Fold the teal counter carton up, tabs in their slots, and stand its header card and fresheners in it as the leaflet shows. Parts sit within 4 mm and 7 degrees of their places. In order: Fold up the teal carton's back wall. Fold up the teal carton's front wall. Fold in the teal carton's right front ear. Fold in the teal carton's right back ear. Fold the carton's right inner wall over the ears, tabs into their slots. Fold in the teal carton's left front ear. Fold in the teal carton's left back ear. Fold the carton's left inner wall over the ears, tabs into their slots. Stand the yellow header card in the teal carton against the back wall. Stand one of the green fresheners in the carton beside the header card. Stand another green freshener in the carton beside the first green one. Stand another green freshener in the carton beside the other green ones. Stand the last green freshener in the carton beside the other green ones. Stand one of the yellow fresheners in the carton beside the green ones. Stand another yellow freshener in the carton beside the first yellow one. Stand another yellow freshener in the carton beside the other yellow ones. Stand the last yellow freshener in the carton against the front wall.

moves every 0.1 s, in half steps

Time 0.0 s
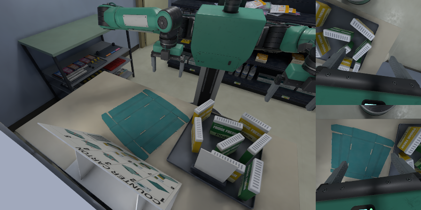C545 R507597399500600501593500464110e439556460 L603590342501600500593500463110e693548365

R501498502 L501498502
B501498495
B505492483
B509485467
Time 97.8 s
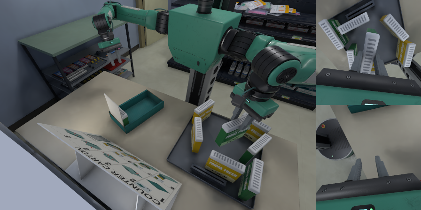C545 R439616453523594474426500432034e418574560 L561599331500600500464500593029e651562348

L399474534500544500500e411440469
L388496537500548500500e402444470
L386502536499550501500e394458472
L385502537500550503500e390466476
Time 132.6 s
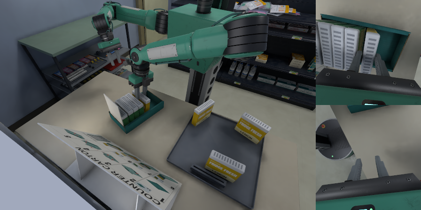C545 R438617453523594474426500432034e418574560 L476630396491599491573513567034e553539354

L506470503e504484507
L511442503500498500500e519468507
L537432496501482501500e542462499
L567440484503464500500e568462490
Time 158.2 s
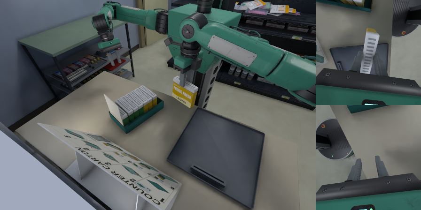C545 R439617453523594474426500432034e418573559 L522597381501600500574499567029e603562334

L401512550499498501500
L410522561
L417532570
L426538576
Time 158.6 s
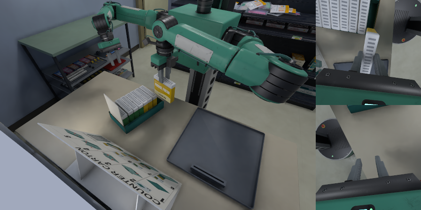C545 R438617453523594474426500432034e418574560 L502603395501600500574500567029e577561337

L431540576e399504531
L441534565
L455526551
L475514529
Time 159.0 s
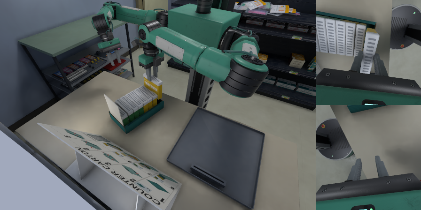C545 R438617454523594474426500432034e418574560 L490611409501600500574500567029e557562343

L493504510
hold
L503498497
hold
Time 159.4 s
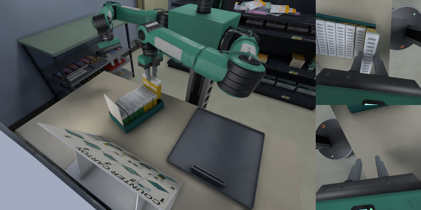C545 R439617453523594474426500432034e418574559 L489611409500600500574500567029e556562344

L503508500
L504522501497500503500
L504528501
L506528503497500503500
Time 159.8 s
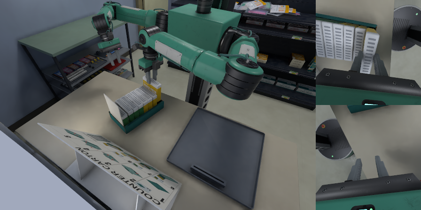C545 R438617453523594474426500432034e418574560 L490616409499600499574502567029e555564344

L506530503496500504500
L509532505495500506500
L509530505493500507500
L507528504495500506500
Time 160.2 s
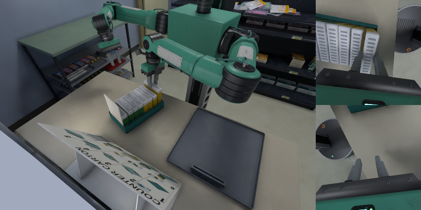C545 R438617453523594474426500432034e418574560 L491624410494600494574508567029e555567343

L506524503496500504500
L504522501
L504514501
hold
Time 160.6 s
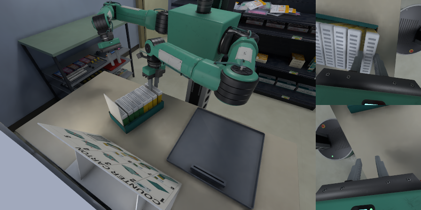C545 R438617453523594474426500432034e418574560 L491628411493599493574510567029e555569343

hold
L503500500500500500510
hold
L503492500
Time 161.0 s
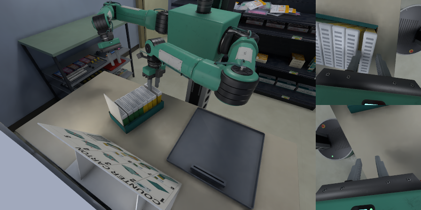C545 R438617453523594474426500432034e418574560 L491628411493599493574510567038e555569343

L504464501
L500432500
L486412489503500497493
L470406477505500494500
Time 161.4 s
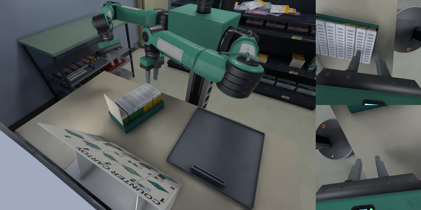C545 R439617453523594474426500432034e418574560 L488613409494600494574508567031e555563344

L458408466507500493500e495460511
L454418465507500493500
L461434471505500494500
L474454478504500496500
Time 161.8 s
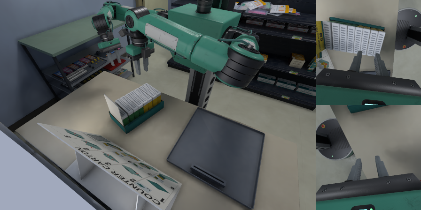C545 R438617453523594474426500432034e418573560 L479596402500600499574501567032e553556347

L490476488
L500492497
hold
hold
hold
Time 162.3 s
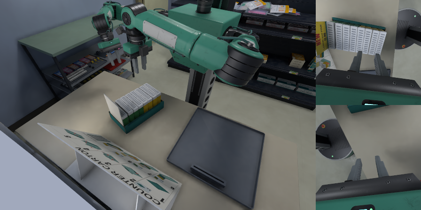C545 R438617453523594474426500432034e418573560 L478595401500600500574500568032e553555348

hold
hold
L506500500
hold
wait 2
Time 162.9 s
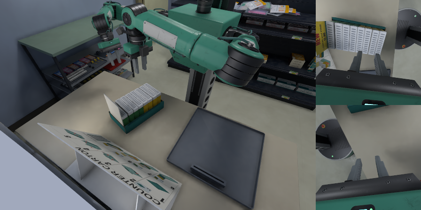C545 R438617453523594474426500432034e418573560 L478595401500600500574500567032e553555347

hold
hold
hold
hold
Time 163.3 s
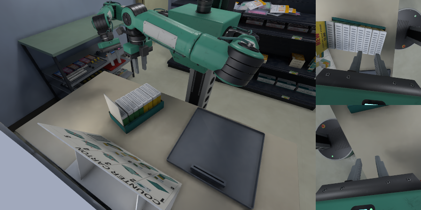C545 R438617453523594474426500432034e418573560 L478595401500600500574500568032e553555347

hold
hold
hold
hold
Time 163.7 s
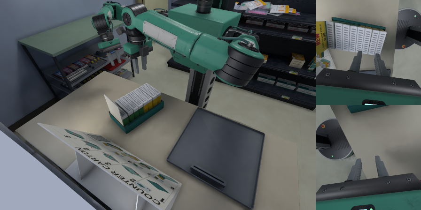C545 R438617453523594474426500432034e418573560 L478595401500600500574500568032e553555347

done
